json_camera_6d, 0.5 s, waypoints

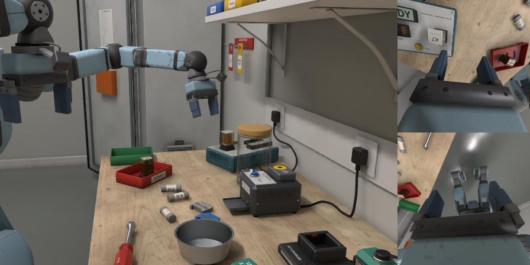R -293 -40 700, 0 97 23, -55 19 -82, 94. L 23 -67 1277, 19 98 -5, -82 13 -56, 62. Camera 425, 0 -97 -23
{"right": {"position": [-0.293, -0.040, 0.700], "rotation": [0.838, 0.131, -0.530, -0.546, 0.194, -0.815], "gripper": 0.094}, "left": {"position": [0.023, -0.067, 1.277], "rotation": [0.541, -0.147, -0.828, -0.820, 0.128, -0.558], "gripper": 0.062}}

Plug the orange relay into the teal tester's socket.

{"done": true}
